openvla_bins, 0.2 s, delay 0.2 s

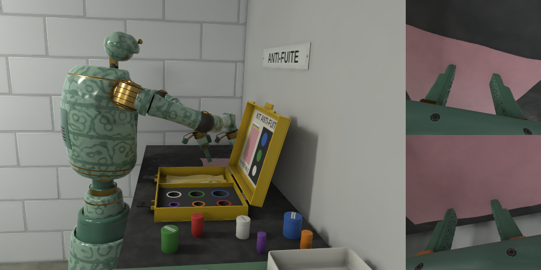R 198 119 1597, 35 91 24, -13 -21 97, 50. L 29 117 1582, 33 91 25, -12 -23 97, 50. Base. Camera 1328, 2 -97 -22

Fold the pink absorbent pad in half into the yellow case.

129 129 128 128 128 128 115 129 129 128 128 128 128 116 128 128 128
